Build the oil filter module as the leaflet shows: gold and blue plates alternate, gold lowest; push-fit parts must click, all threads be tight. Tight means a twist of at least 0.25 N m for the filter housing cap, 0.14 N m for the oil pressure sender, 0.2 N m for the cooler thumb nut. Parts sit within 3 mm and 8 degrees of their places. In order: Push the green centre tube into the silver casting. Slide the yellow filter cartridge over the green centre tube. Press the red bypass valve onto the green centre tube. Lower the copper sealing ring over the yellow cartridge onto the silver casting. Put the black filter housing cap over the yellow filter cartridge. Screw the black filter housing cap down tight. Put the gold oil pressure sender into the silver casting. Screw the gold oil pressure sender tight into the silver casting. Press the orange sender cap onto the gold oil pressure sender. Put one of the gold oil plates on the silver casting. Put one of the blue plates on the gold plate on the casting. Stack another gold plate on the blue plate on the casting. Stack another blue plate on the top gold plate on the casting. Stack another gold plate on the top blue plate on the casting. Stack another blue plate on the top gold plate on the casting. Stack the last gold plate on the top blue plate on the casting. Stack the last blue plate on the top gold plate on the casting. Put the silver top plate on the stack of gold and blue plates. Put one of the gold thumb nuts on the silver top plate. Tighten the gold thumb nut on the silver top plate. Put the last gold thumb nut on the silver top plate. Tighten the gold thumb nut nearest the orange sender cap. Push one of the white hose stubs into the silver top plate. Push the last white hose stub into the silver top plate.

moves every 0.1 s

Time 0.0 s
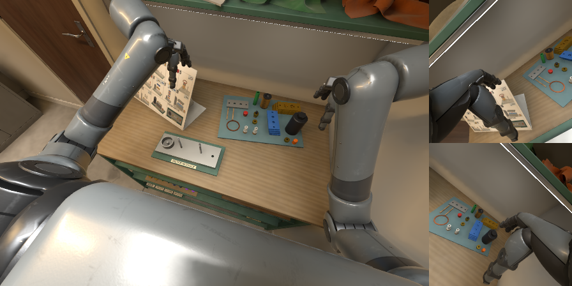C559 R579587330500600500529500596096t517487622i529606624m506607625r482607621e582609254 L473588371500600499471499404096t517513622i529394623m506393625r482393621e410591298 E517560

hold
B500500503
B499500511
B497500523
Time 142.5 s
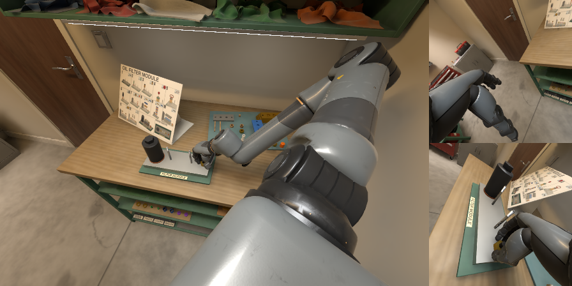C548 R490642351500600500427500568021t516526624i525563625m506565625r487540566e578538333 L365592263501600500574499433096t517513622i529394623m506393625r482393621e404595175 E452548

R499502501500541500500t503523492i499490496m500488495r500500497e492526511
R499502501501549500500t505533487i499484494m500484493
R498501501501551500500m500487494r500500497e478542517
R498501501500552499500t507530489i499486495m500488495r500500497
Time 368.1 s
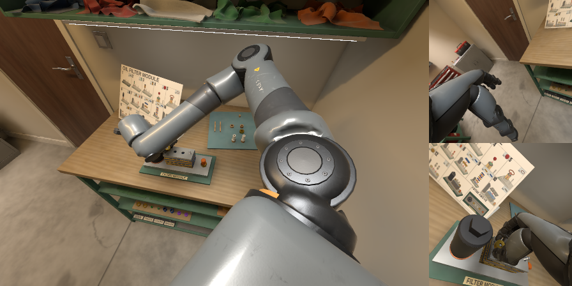C548 R453626359499600500547501588015t517531623i525562624m506563624r487540562e524544351 L365592263501600500574499433096t517513622i529394623m506393625r482393621e405595175 E452548

R501499500500541499500t502523492i499490497m500488495r500500497e475509497 L501500501
R501499500500519499500t502521493 L501500501
Rt502519494i499491497m500490496r500501498
Rt501511497i500495499m500493498r500501498
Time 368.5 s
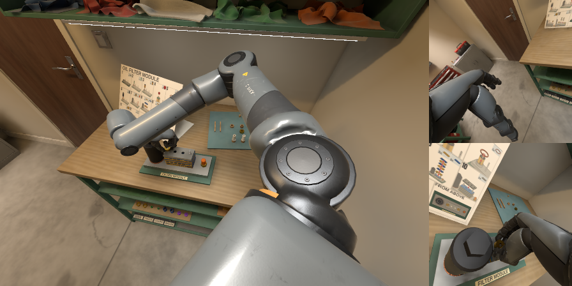C548 R453625359500600500576500565016t517530623i525563624m506563624r487541559e518546349 L365592263501600500574499433096t517513622i529394623m506393625r482393621e405595175 E452548

Rt501510497i500496499m500494498
R500500499t500505499i500498499m500497499r500499500 L500499499
R500500500500498500500t500501500i500499500m500500499r500499501
R500500500500483500500t500499500i500501500m500501500
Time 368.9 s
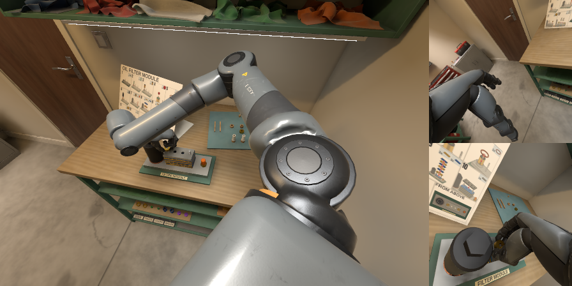C548 R452625359500600500575500566018t517529624i525563624m506564625r487540558e517546349 L365592263501600500574499433096t517513622i529394623m506393625r482393621e404595175 E452548

R500500500500462501500i500501500m500501500
R500500500500449501500t500498500i500502500m500502500e535487503
R500500499500445500500t500498500i500503500m500503500
R500500499500445500500t500498500i500502500
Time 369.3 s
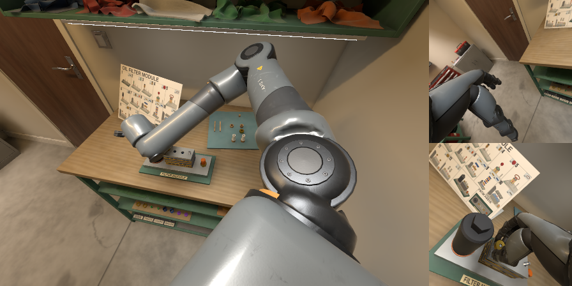C548 R452625359501600500517500599023t517527624i525566625m506566625r487540558e530541351 L365592263501600500574499433096t517513622i529394623m506393625r482393621e404595175 E452548

R500500499500445501500e546488495 L500500500
R501500499500459501500
R501499499500481501500r500500503
Ri500501500r500500505
